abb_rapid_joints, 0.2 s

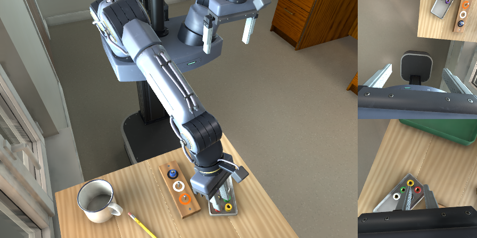R joints -4 68 -2 48 -13 45 -18, 731 -128 61, 34 16 -93, 44 -90 0, 26. L joints -41 30 -9 79 -12 83 35, 446 19 317, 0 0 -100, 0 -100 0, 110. Torso joints 518. Camera 956 -359 701, -61 29 -74, 41 91 2
T_ROB_R: MoveAbsJ [-4.0,68.2,-1.6,48.0,-13.0,44.9,-18.0], vmax, fine, tool0;
T_ROB_R: g_MoveTo 25.9;
T_ROB_L: MoveAbsJ [-40.7,30.3,-9.0,78.5,-12.5,82.5,35.2], vmax, fine, tool0;
T_ROB_L: g_MoveTo 110.0;
Set_torso [518.4];

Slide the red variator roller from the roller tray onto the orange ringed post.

T_ROB_R: MoveAbsJ [-2.2,69.4,-0.1,49.7,-13.0,40.6,-21.0], vmax, fine, tool0;
